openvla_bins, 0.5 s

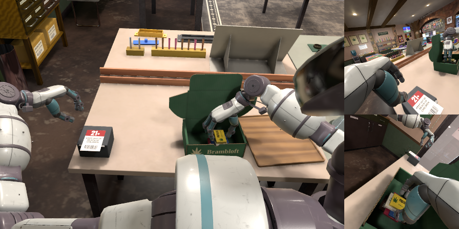R 198 81 1201, -2 76 65, -100 3 -7, 49, tips 21 22 153, 30 92 155, 6 92 154. L -367 -7 1094, 43 59 68, -42 80 -43, 32, tips 21 -32 153, 30 -84 155, 6 -84 154. Base. Camera 1686, 3 -76 -65

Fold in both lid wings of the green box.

128 118 119 128 128 128 105 128 128 128 128 128 128 128 128 128 128 128 128 128 128 128 68 128 128 128 128 128 128 128 128 128 128 128 128
